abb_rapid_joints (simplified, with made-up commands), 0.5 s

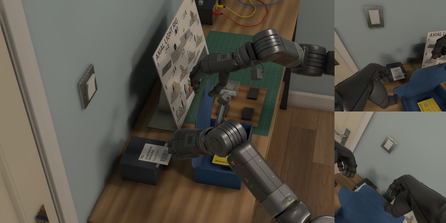R joints 92 12 -48 83 30 -91 42, 661 -48 274, 34 2 -94, 94 6 34, 26, tips 15 26 124, 21 67 125, 4 67 125, -12 68 121, -28 70 109. L joints 93 31 -59 74 75 -68 49, 672 104 210, 0 -54 -84, -100 1 0, 44, tips 15 -17 124, 21 -76 125, 4 -76 125, -12 -77 122, -27 -79 110. Torso joints 201. Base. Camera 480 1132 1257, 18 -73 -66, -98 -19 -5
T_ROB_R: MoveAbsJ [92.3,12.5,-48.5,83.0,30.4,-91.1,42.2], v10, fine, tool0;
T_ROB_R: g_MoveTo 26.1;
T_ROB_R: Set_thumb [15.2,26.1,124.0];
T_ROB_R: Set_index [21.0,67.1,124.9];
T_ROB_R: Set_middle [3.9,67.3,125.2];
T_ROB_R: Set_ring [-12.3,67.6,121.2];
T_ROB_R: Set_little [-27.8,69.8,109.3];
T_ROB_L: MoveAbsJ [92.7,31.1,-58.6,73.7,75.0,-67.9,48.9], v10, fine, tool0;
T_ROB_L: g_MoveTo 44.3;
T_ROB_L: Set_thumb [15.1,-16.8,124.4];
T_ROB_L: Set_index [20.9,-76.3,125.4];
T_ROB_L: Set_middle [4.1,-75.9,125.3];
T_ROB_L: Set_ring [-12.4,-77.0,121.7];
T_ROB_L: Set_little [-27.3,-79.3,109.5];
Set_torso [201.2];
Set_base [0.0,0.0,0.0];

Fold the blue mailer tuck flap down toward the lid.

T_ROB_R: MoveAbsJ [90.5,12.8,-49.0,83.7,29.4,-89.9,42.8], v30, fine, tool0;
T_ROB_R: g_MoveTo 18.0;
T_ROB_R: Set_thumb [15.2,30.1,124.0];
T_ROB_R: Set_index [21.0,63.1,124.9];
T_ROB_R: Set_middle [3.9,62.1,125.2];
T_ROB_R: Set_ring [-12.3,63.6,121.2];
T_ROB_R: Set_little [-27.8,64.5,109.3];
T_ROB_L: MoveAbsJ [92.7,31.0,-58.7,73.6,75.0,-67.8,48.9], v10, fine, tool0;
T_ROB_L: g_MoveTo 44.2;
T_ROB_L: Set_thumb [15.3,-16.8,124.5];
T_ROB_L: Set_index [20.9,-75.9,125.5];
T_ROB_L: Set_middle [4.1,-76.2,125.3];
T_ROB_L: Set_ring [-12.4,-77.3,121.6];
T_ROB_L: Set_little [-27.3,-79.4,109.4];
Set_base [0.0,0.3,0.0];
